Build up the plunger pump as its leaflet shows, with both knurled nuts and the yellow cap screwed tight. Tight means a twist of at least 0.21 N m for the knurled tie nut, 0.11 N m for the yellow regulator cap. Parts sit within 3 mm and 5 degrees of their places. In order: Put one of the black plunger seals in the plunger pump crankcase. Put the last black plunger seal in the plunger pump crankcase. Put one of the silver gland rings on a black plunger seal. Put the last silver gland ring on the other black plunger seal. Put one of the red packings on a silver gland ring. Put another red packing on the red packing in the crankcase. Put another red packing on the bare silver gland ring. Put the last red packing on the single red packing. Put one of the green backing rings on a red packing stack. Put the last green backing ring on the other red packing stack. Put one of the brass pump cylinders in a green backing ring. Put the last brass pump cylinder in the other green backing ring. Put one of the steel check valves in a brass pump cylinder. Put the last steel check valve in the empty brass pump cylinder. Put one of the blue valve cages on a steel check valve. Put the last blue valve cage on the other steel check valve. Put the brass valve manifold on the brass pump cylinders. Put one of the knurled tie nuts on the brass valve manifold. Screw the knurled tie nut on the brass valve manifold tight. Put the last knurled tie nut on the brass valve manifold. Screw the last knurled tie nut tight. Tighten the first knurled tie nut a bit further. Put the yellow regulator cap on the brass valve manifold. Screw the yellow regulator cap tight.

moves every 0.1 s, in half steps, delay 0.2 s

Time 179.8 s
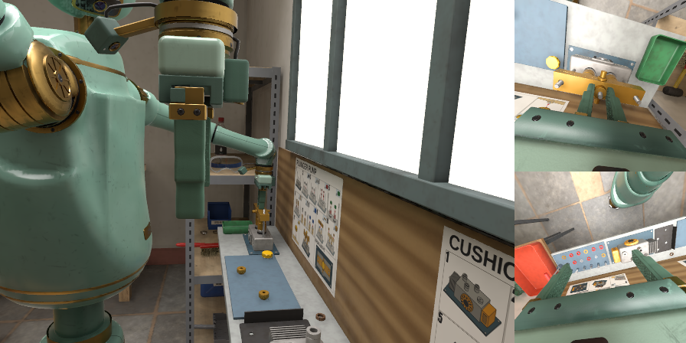C509 R484516331499600501490499600110e420434308 L502583569495600500484499599021e437506555

hold
L497498499
L497484499501500497500
L500464500501500493500
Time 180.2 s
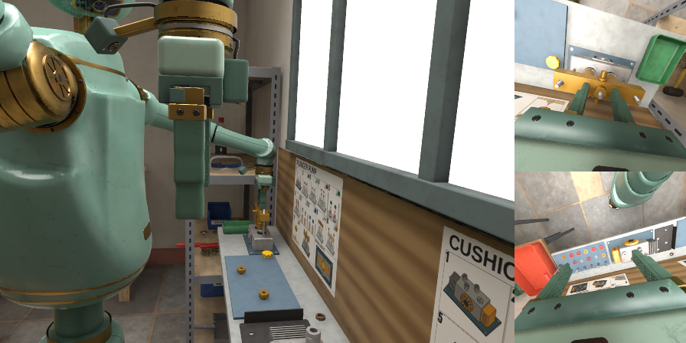C509 R483517331499600501490499600110e420434308 L502583569495600500484499599039e438507555

L498444492502498495500
L495432478501496497500
L490446451500488500500
L482476424498478501500
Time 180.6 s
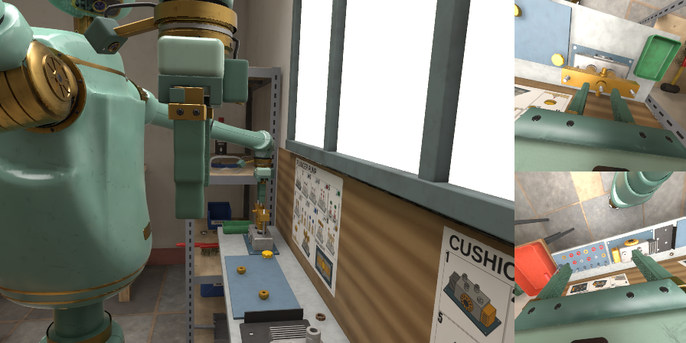C509 R483516331499600501490499600110e420434308 L502574567498600501483498599039e434503557

L479506407498468501500
L477526403498462501500
L477536403498460501500
L478542405498458501500
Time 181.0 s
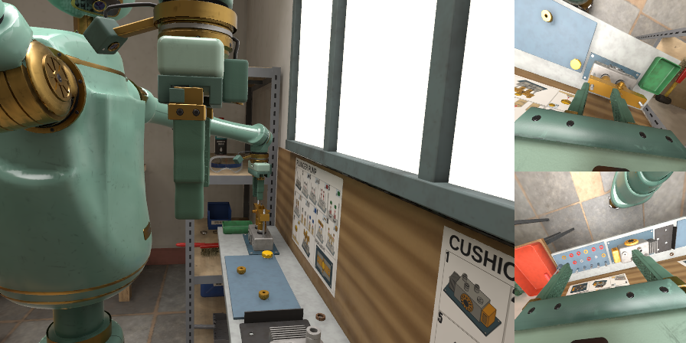C509 R483517331499600501490499600110e420434308 L499571551499600501465498594039e429500559

L478546405498458501500e519512492
L480548408498458501500
L481550410498458501500
L480554413500458500500
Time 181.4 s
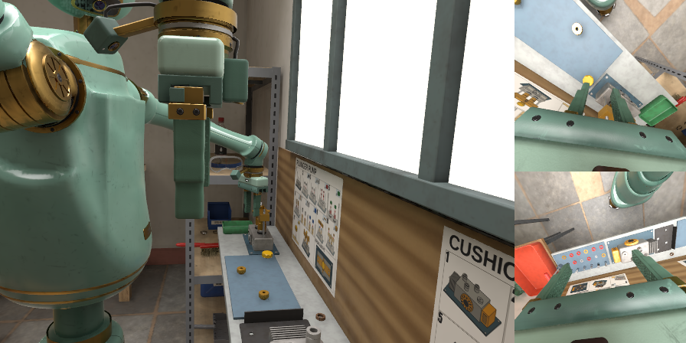C509 R483516331499600500490499600110e420434308 L494580530499600501438498578039e431503558

L480558417500460500500
L483564423500460500500
L485572435500468500500
L489576449499478498500
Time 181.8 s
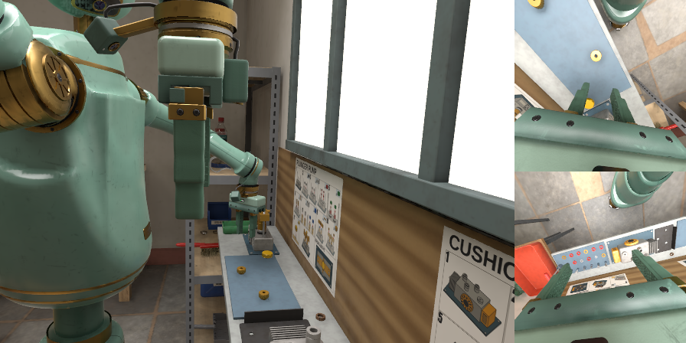C509 R483516331499600501490499600110e420434308 L490593512498600501417498555039e438510554

L492564468499488498500
L498546488
L499526498
hold
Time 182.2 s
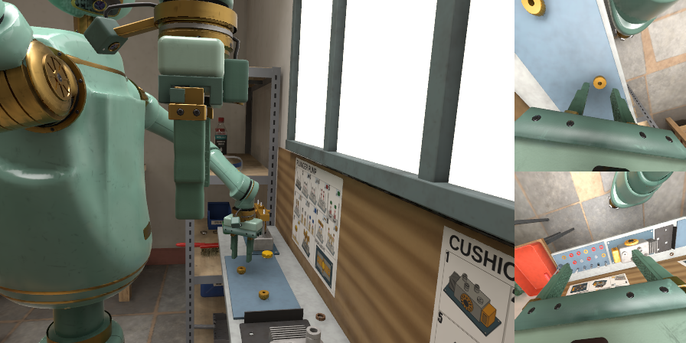C509 R483516331499600501490499600110e420434308 L488608502498600501410498543039e443519548

hold
hold
L501500502500498500500
hold
hold
